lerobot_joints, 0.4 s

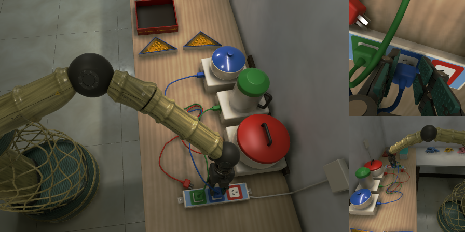R joints 104 -8 -43 67 -145 52 -109, 883 -501 81, -9 -27 -96, 98 -22 -3, 32. Torso joints 696. Camera 661 -609 1092, 14 41 -90, 95 -32 1
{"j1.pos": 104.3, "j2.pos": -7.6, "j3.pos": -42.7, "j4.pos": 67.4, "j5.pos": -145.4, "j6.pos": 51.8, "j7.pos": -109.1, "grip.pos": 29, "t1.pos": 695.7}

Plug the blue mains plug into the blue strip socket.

{"j1.pos": 104.0, "j2.pos": -7.6, "j3.pos": -42.6, "j4.pos": 67.4, "j5.pos": -145.2, "j6.pos": 51.6, "j7.pos": -109.1, "grip.pos": 0, "t1.pos": 695.6}
